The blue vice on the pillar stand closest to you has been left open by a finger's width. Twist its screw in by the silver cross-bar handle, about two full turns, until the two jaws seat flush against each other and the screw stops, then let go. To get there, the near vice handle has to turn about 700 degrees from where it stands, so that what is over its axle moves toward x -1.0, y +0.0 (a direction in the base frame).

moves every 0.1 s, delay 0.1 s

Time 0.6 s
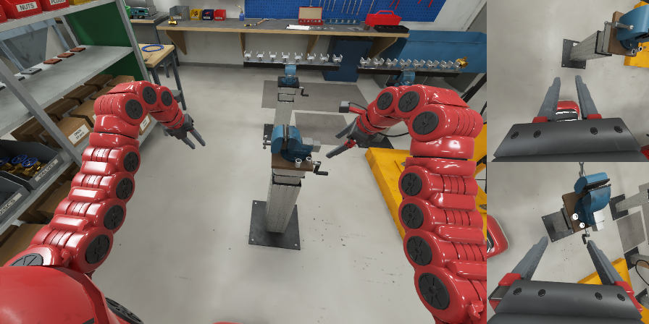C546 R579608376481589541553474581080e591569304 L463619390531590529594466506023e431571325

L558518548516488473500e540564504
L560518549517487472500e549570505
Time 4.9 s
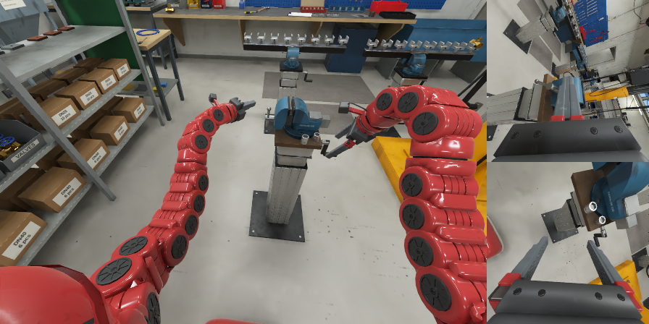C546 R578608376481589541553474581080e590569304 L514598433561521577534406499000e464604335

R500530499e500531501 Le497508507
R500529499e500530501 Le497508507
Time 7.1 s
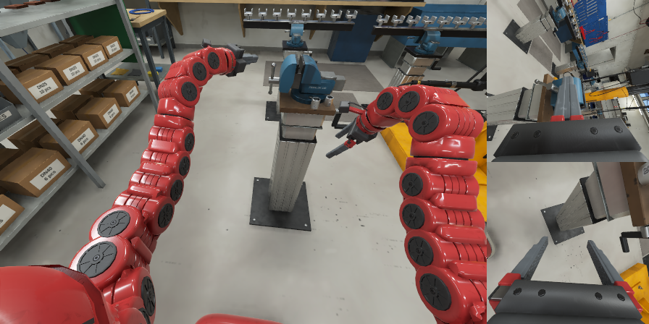C546 R579608376481589541553474581080e590569304 L514556433561521577534406499000e460571341

hold
R499500499
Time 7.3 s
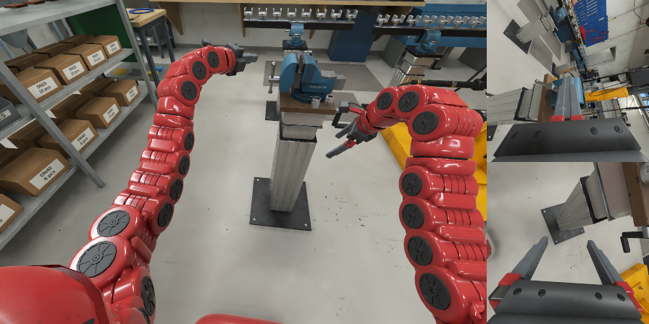C546 R579608376481589541553474581080e590569305 L514556433561521577534406499000e460570341

hold
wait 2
L515498502501503499500
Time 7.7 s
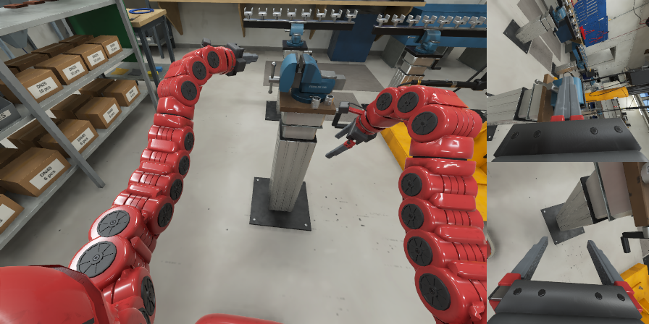C546 R578608376481589541553474581080e590569305 L514556433561521577534406499000e460570341

L531498506501506498500
R500499499 L543497509501509497500
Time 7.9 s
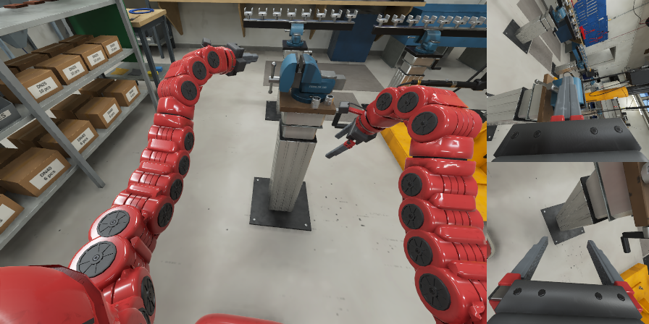C546 R578608376481589541553474581080e590569305 L514556433561521577534406499000e460570341

L543499507501510497500
L532506492501512497500
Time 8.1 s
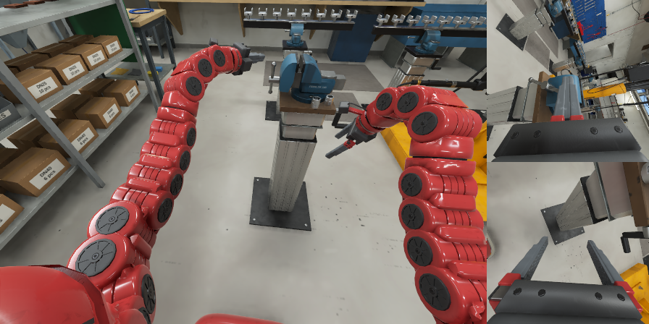C546 R578608376481589541553474581080e590569305 L519556434564520574533406497000e462566343

L519515476501514498500
L508529469500514499500
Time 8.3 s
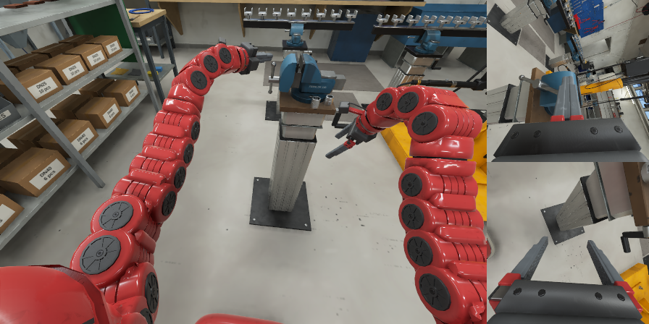C546 R578608376481589541553474581080e590569304 L528557435570518569531405494000e464564344

L501541472500512500500
L501555480500509500500
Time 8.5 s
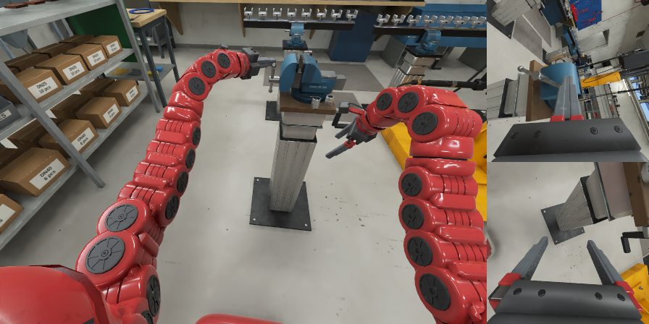C546 R579608376481589541553474581080e590569305 L529560430575517564529405491000e463571344

R500500500 L502564491500505500500
L503566507499498500500
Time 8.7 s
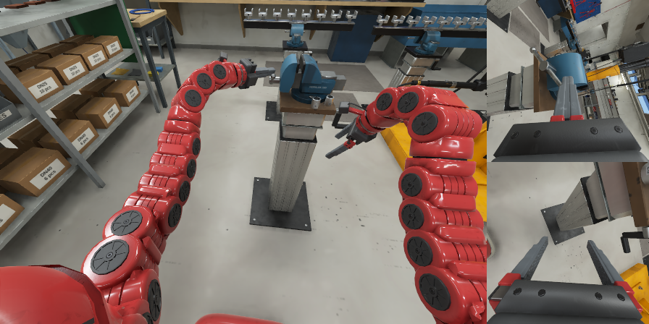C546 R579608376481589541553474581080e591569305 L529567426579517560529405489000e462579344

L503562521499491501500
R500499500 L504544535500485501500
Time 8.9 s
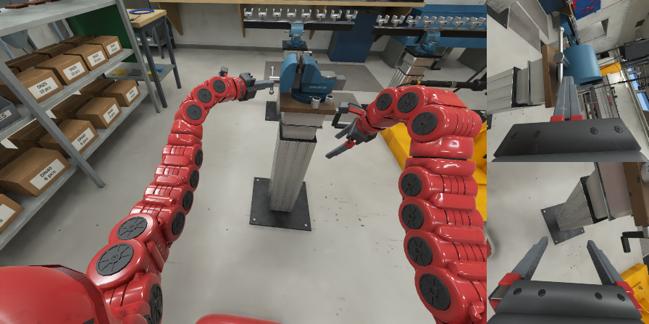C546 R579608376481589541553474581080e590569305 L529578426579516559528405489000e463588343

R500499499 L504527543499481501500
L505510542499481501500
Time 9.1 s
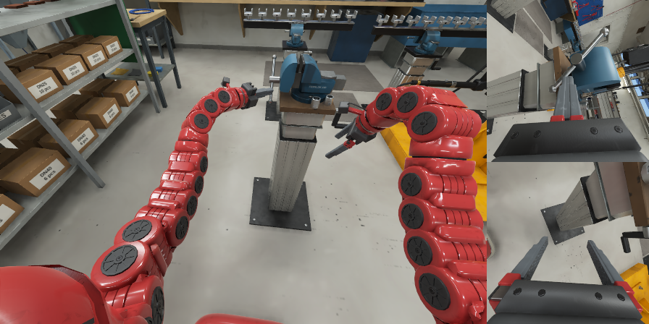C546 R579608376481589541553474581080e590569305 L530584430576516563528405490000e466593342

L502498534500484501500
L488492513500495501500
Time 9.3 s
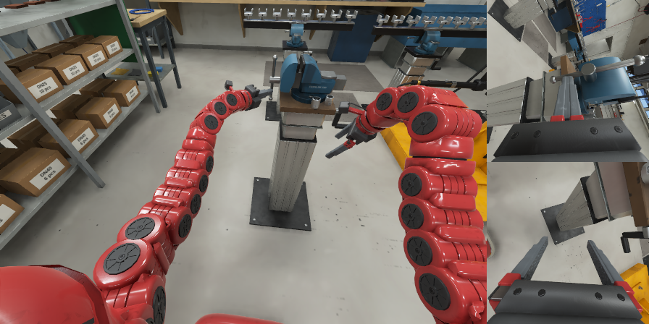C546 R579608376481589541553474581080e590569305 L530589438567517572530405495000e470591343

L472485492500505500500
L468467485500508500500
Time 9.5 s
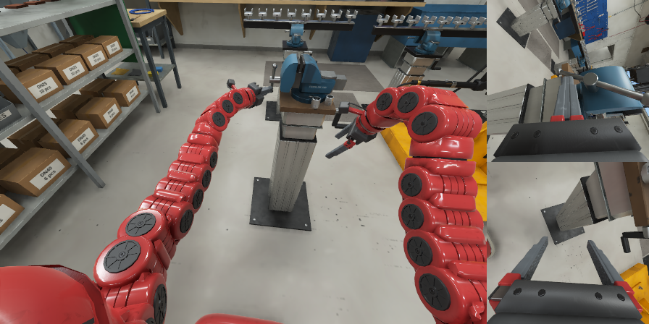C546 R578608376481589541553474581080e590569305 L530588442563518576531405497000e472588344

L478449486501507500500
L493434491
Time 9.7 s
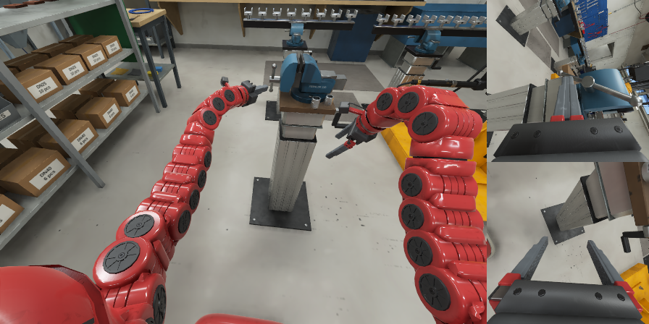C546 R579608376481589541553475581080e590569304 L524585440566518573530405496000e466588344

Re501500501 L502431495e492440506
L514438494499502500500e502440503
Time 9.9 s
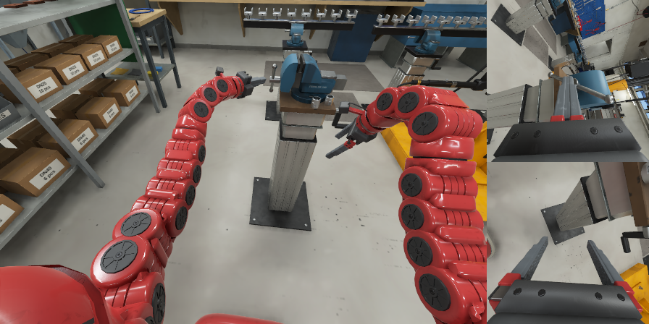C546 R579608376481589541553474581080e590569304 L523575438568517571530405494000e464582345

Re499502503 L525448489499502500500e510449500
Re500502503 L526471477500507500500e507480498
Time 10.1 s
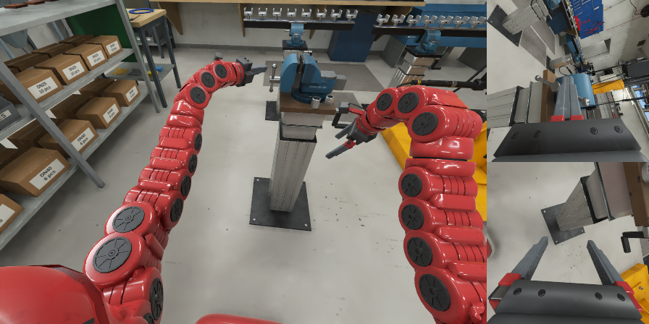C546 R579608376481589541553474581080e590569304 L524565438569517571530405494000e463572345

R500499500 L518500467500512500500
L506524466500513500500
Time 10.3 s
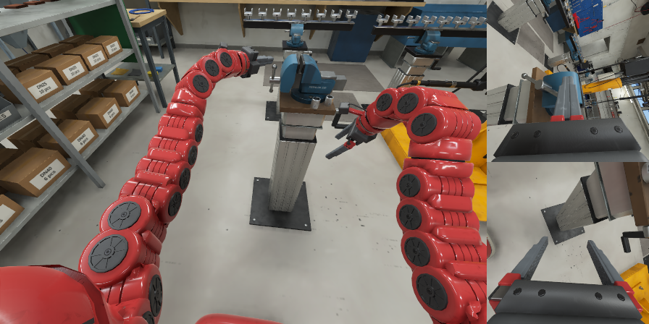C546 R579608376481589541553475581080e590570305 L529558435570517569530405494000e465566345

L501540471500512500500
L501554480500509500500
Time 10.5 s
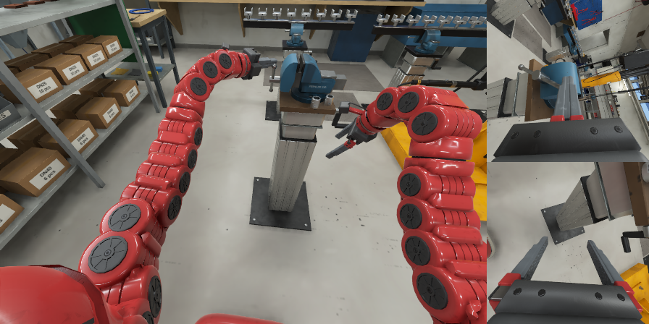C546 R579608376481589541553475581080e590569305 L530559431574518565530405492000e464571344

L501563491500505500500
R500500500 L502567507500499500500
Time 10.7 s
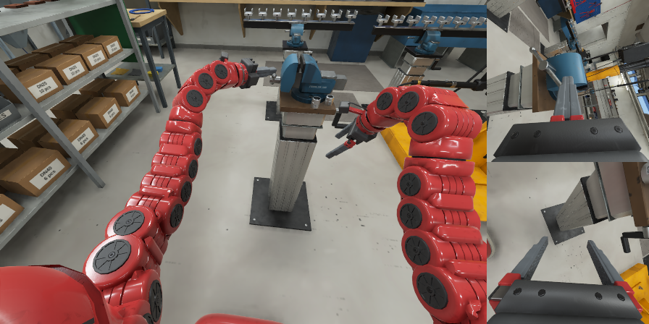C546 R579608376481589541553474581080e590569305 L530567426578517560528405489000e463579344

L502563521499492501500
L503546536499485501500
